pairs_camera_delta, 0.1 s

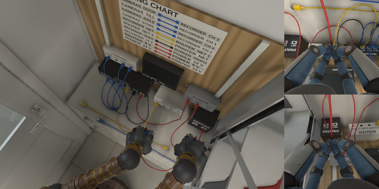R 237 227 988, 32 -12 94, -25 -97 -4, 0, tips 0 -7 179, 9 1 180, -1 9 180, -10 1 180. L 13 198 1072, 22 -17 96, -89 38 27, 0, tips 0 9 179, 9 0 180, 0 -9 179, -9 0 180. Base. Camera 1264, 0 -37 -93

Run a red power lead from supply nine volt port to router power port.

R: position x=+23 y=-37 z=+16 rotation rx=-3.5 ry=-3.6 rz=-3.4 thumb thumb_x=+0 thumb_y=+32 thumb_z=-24 index index_x=-44 index_y=+0 index_z=-38 middle middle_x=+0 middle_y=-45 middle_z=-38 ring ring_x=+46 ring_y=-1 ring_z=-39 | L: position x=+31 y=-9 z=+6 rotation rx=-3.6 ry=+0.4 rz=+5.2 thumb thumb_x=+0 thumb_y=-31 thumb_z=-24 index index_x=-44 index_y=-1 index_z=-40 middle middle_x=+0 middle_y=+44 middle_z=-39 ring ring_x=+45 ring_y=+0 ring_z=-40 | base forward=+0 left=+0 turn_left=+0.0
